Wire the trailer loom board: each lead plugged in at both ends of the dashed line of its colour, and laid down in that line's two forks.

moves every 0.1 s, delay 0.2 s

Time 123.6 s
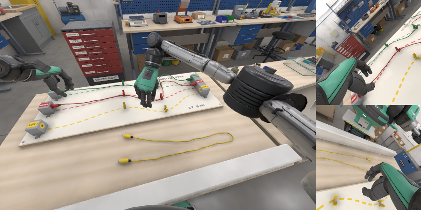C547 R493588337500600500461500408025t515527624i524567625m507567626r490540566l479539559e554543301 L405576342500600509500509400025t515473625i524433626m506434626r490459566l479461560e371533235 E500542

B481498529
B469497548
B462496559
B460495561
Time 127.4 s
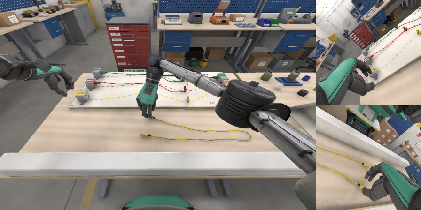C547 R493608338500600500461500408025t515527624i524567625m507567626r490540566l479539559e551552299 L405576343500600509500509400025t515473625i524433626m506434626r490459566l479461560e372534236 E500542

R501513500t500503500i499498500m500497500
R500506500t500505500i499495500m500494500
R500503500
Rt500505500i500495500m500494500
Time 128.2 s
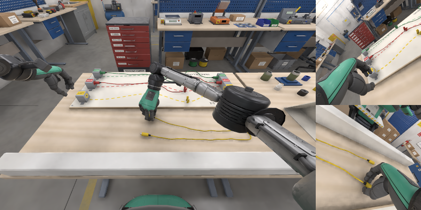C547 R494615338500600500461500408014t515530625i523559625m507558626r490540566l479539559e550555299 L405576343500600509500509400025t515473625i524433626m506434626r490459566l479461560e371534237 E500542

Ri500495500
Ri500495500
Rt500513497i499497499m499494498
Rt501522494i498494497m499490496r500500497l500500498
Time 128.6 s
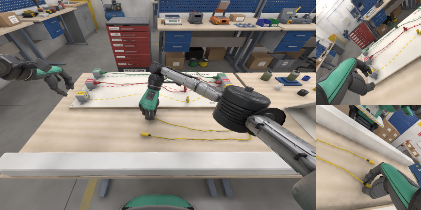C547 R494615338500600500461500408012t516529625i524554626m507557626r490540566l479539559e550555299 L405576343500600509500509400025t515473625i524433626m506434626r490459566l479461560e372534237 E500542

Rt502529490i498492495m499488494l501500497
Ri498491495m499488494
R501502497r500500497l501501497
R504500490e517501501
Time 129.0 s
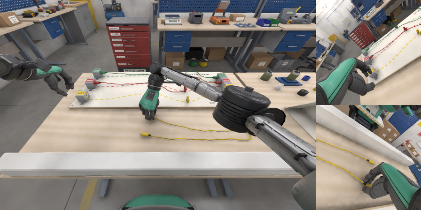C547 R494615338500600500461500408008t516532625i523554625m506556625r491540563l479539557e550555299 L405576343500600509500509400025t515473625i524433626m506434626r490459566l479461560e372534237 E500542

R507495487r500500497l500500498e524500501
R508487495500503501500r499500497l500500498
R511477505500509501500
R522470510499517501500r500501497l500501498
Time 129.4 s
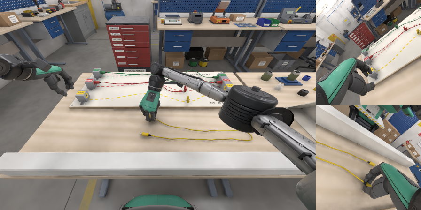C547 R496613334500600500461500408008t516533625i523554625m506556625r491540560l479539555e557554299 L405576343500600509500509400025t515473625i524433626m506434626r490459566l479461560e372534236 E500542

R535466510498525500500
R546463507498531501500
R552462504499534501500r499501499l500501499e568490480 L503499499
R554462502499535501500e566489474 L506500497
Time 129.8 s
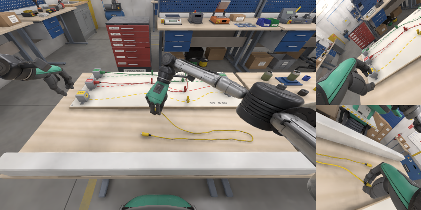C547 R506601338500600500438499422008t516533625i523554625m506556625r490541557l479540552e575552297 L405576343500600509500509400025t515473625i524433626m506434626r490459566l479461560e372534236 E500542

R554462502499535501500e560486470 L514502494499501500500
R553464502498535502500r500501499l500501499e554488466 L528507489499502500500
R553466503499535502500e549486462 L543509484499504500500
R553471503499535502500 L556511479498505500500
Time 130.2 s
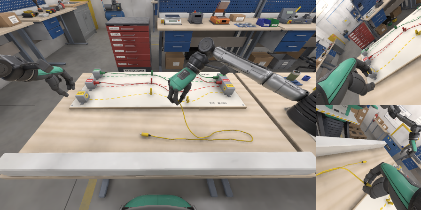C547 R527586340498600500408498461008t516533625i523554625m506556625r490542557l478541552e600547285 L408577342500600508500508400025t515473625i524433626m506434626r490459566l479461560e372534237 E500542

R554475503499535501500 L563512477497505500500
R553480502499535501500 L565513478497505500500
R553481503500535501500 L565513482498505500500
R552482503500535501500 L566513488498505499500
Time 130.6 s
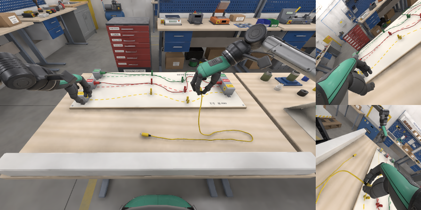C547 R549575341496600501401496510008t516533625i523554625m506556625r490542556l478542551e616542268 L431582334500600506493506400025t515473625i524433626m506434626r490459566l479461560e373538244 E500542

R552482503500535501500 L568513491498505499500
R552482502500535501500 L570513488497505500500e532527554
R553482502501535501500 L569514483498504500500e537524551
R553481503501535501500 L564516479498504500500
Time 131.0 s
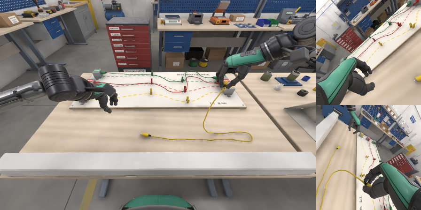C547 R570568342495600503417494556008t516533625i523554625m506556625r490542556l478542551e625537252 L459587329501600503486503401025t515473625i524433626m506434626r490459566l479461560e382549264 E500542

R552481502501535501500 L554520477498503500500
R549483502501534501500 L539525478499502500500
R543485502501530500500 L524527480
R531488502501523500500 L510522480
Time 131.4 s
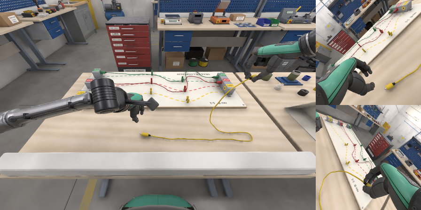C547 R594559343497600507460492591008t516533625i523554625m506556625r490542556l478542551e627533240 L485596319500600500482500402025t515473625i524433626m506434626r490459566l479461560e396559278 E500542

R519492501500515500500 L501514483
R509496500 L497507489
hold
R501500500 L500501499
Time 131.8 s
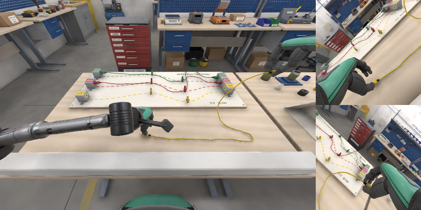C547 R604556344498600508482491598008t516533625i523554625m506556625r490542556l478542551e628532237 L487602313500600500481501402025t515473625i524433626m506434626r490459566l479461560e398563277 E500542

hold
hold
hold
hold
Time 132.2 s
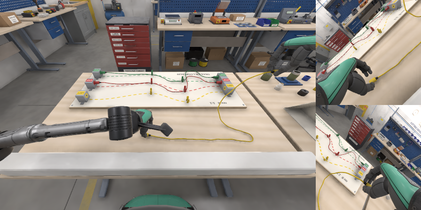C547 R604556344498600508482491598008t516533625i523554625m506556625r490542556l478542551e628532237 L487603313500600500481500402025t515473625i524433626m506434626r490459566l479461560e397563276 E500542

hold
L500505502
L500512504500499500500
L500520505e502504499
L500523504499499500500e502505498
L500520502e501505498
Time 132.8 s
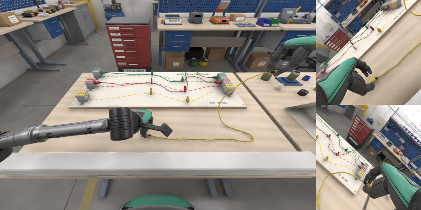C547 R604556344498600508482492598008t516533625i523554625m506556625r490542556l478542551e628532237 L487606314500600500482500402025t515473625i524433626m506434626r490459566l479461560e398564276 E500542

L500513500t500496500i500504500m500504500
L499507500t500494500i500507500m500506500
L500503500m500506500
Lt500494500i500507500m500506500
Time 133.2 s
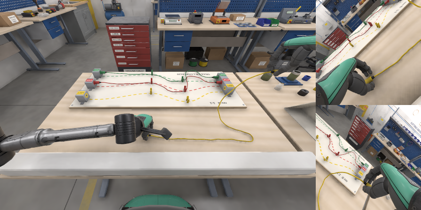C547 R604556344498600508482492598008t516533625i523554625m506556625r490542556l478542551e628532237 L487613314500600499482499402021t515471625i524435626m506435626r490459566l479461560e398565275 E500542

L500501499t500495500i500507500m500506500
Lt499500499i500507499m500501499
Lt499497499m500502499
Lt500488496i499505498m500505497r500500499l500499499
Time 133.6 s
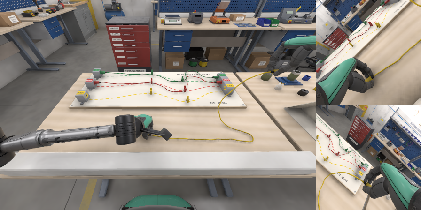C547 R604556344498600508482491598008t516533625i523554625m506556625r490542556l478542551e628532237 L487613315500600500482500402011t516467625i524443626m506441626r490459566l479461560e398565275 E500542

Lt502478493i498507497m500509496r500500497l500500497
Lt503473490i497510496m499512495l501500497
Lr500500497l501500497
Lr500500497l501499497
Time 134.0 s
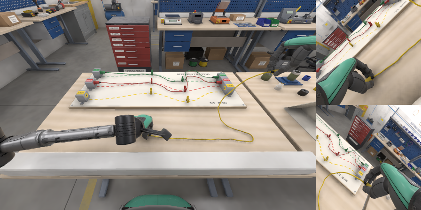C547 R604556344498600508482491598008t516533625i523554625m506556625r490542556l478542551e628532237 L487613315500600500482500402009t515466625i524444626m507441625r490459564l479461558e398566275 E500542

Li497511495
Lr500500497l500500498
L499499500r500500497l500500498
R501499500 L499495500
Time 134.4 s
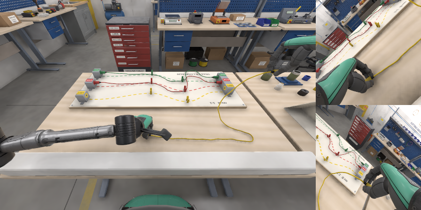C547 R604556344498600508482491598008t516533625i523554625m506556625r490542556l478542551e628532237 L487613315500600499482500402008t515466625i523444625m505441625r490460561l479460555e398566275 E500542

R503496500 L498488502501500500500r500499497l500499498
R508490499501500500500 L495481505
R519479497 L490474513502502500500
R530467495502500499500 L485470520503503500500r499499499l500499499
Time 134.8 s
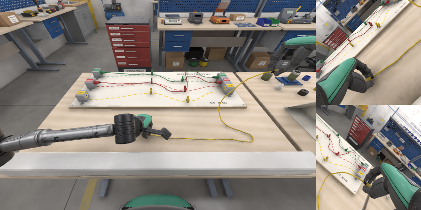C547 R605555344498600508482491598008t516533625i523554625m506556625r490542556l478542551e628532237 L487610315500600500482500402008t515465624i523444625m505441626r490459558l479460553e397564275 E500542

R538457494502499499500 L479467524504504499500
R543452493503499499500 L474466525504505499500
R546450493 L472465524505505499500r500499499l500499499e478474485
R546450493502499499500e496493522 L472466524505505499500
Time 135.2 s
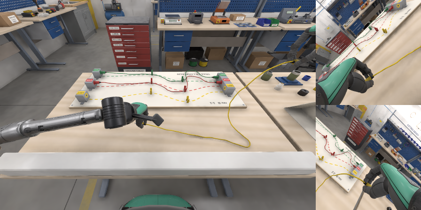C547 R620538342499599512481488597008t516533625i523554625m506556625r490542556l478542551e628531238 L478596324501600505477505403008t515465624i523444625m505441626r490458557l478459552e390556272 E500542

R545451493502498499500e494489526 L473467526504504499500e489483488
R543453492503499499500 L475468530504504499500e488485489
R536463490502499499500 L479476538503504499500e495490498
R528472489 L482479548504503499500e503492507
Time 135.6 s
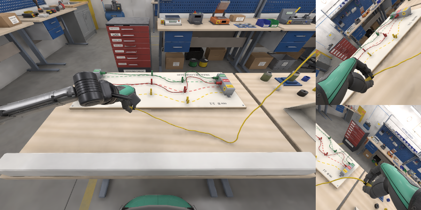C547 R636521339499599514479486597008t516533625i523554625m506556625r490542556l478542551e625527248 L469585334503599510472510405008t515465624i523444625m505441626r490457556l478458551e384549267 E500542

R522482487501500499500 L488488557502502499500e512499518
R517490485 L491493564502501499500e520503526
R514493484501500499500 L494495568502501499500e525502530
R513494484 L494496568502501500500
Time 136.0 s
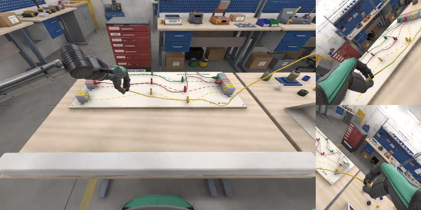C547 R648510334499599517478483596008t516533625i523554625m506556625r490542556l478542551e624523252 L462577357505599513468514406008t515465624i523444625m505441626r490457556l478458551e388547273 E500542

R512494484 L494496565502501500500
R511494486 L494497559502501500500
R508495489500499499500 L495497545
R505497492 L497498530502500500500
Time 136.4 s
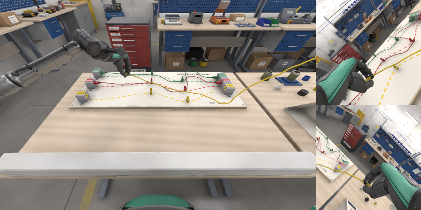C547 R653508328500598517478483596008t516533625i523554625m506556625r490542556l478542551e624522250 L459575381505599515466515407008t515465624i523444625m505441626r490457556l478458551e400547285 E500542

L499499515
R501499498
hold
L499500500
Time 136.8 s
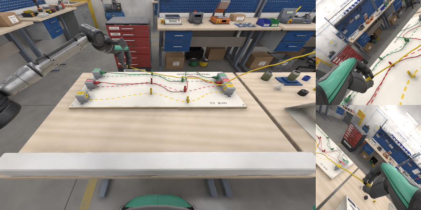C547 R655507325500598517477483596008t516533625i523554625m506556625r490542556l478542551e624521250 L458574392506599516466517408008t515465624i523444625m505441626r490457556l478458551e406546289 E500542

hold
L500500500
hold
hold
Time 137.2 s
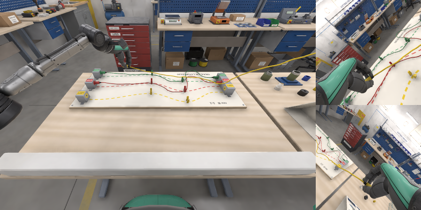C547 R655507325500598517477483596008t516533625i523554625m506556625r490542556l478542551e624521250 L458574392505599516466517408008t515465624i523444625m505441626r490457556l478458551e406546289 E500542

hold
hold
hold
hold
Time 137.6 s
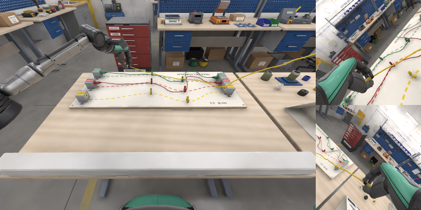C547 R655507325500598517477483596008t516533625i523554625m506556625r490542556l478542551e624521250 L458574392505599516466517408008t515465624i523444625m505441626r490457556l478458551e406546289 E500542

hold
hold
hold
hold
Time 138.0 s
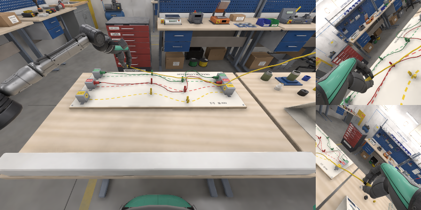C547 R655507325500598517477483596008t516533625i523554625m506556625r490542556l478542551e624521250 L458574392505599516466517408008t515465624i523444625m505441626r490457556l478458551e406546289 E500542

hold
Lt502476491i499511496m500512494
hold
hold
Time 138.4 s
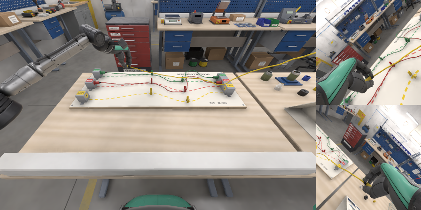C547 R655507325500598517477483596008t516533625i523554625m506556625r490542556l478542551e624521250 L458574392505599516466517408008t515465625i523444625m505441626r490457556l478458551e406546289 E500542

Li497512495
hold
hold
hold
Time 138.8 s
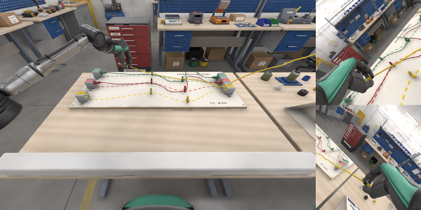C547 R655507325500598517477483596008t516533625i523554625m506556625r490542556l478542551e624521250 L458574392505599516466517408008t515465625i524444625m506441626r490457556l478458551e406546289 E500542

hold
hold
hold
hold
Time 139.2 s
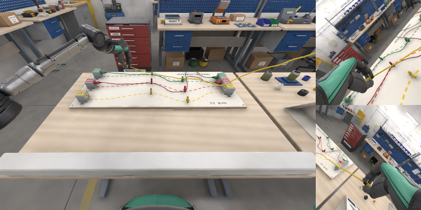C547 R655507325500598517477483596008t516533625i523554625m506556625r490542556l478542551e624521250 L458574392505599516466517408008t515466625i524444625m506441626r490457556l478458551e406546289 E500542

hold
hold
hold
hold
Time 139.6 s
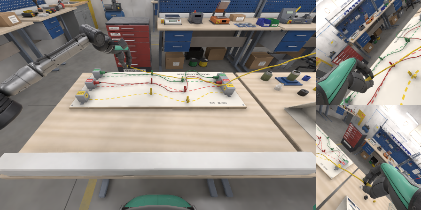C547 R655507325500598517477483596008t516533625i523554625m506556625r490542556l478542551e624521250 L458574392505599516466517408008t515466625i524444625m506441626r490457556l478458551e406546289 E500542

hold
hold
hold
hold
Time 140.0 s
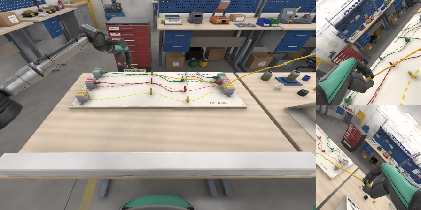C547 R655507325500598517477483596008t516533625i523554625m506556625r490542556l478542551e624521250 L458574392505599516466517408008t515466625i524444625m506441626r490457556l478458551e406546289 E500542

hold
hold
hold
hold
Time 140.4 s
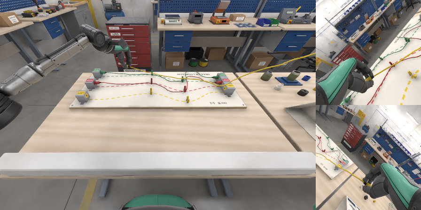C547 R655507325500598517477483596008t516533625i523554625m506556625r490542556l478542551e624521250 L458574392505599516466517408008t515466625i524444625m506441626r490457556l478458551e406546289 E500542

hold
hold
hold
hold
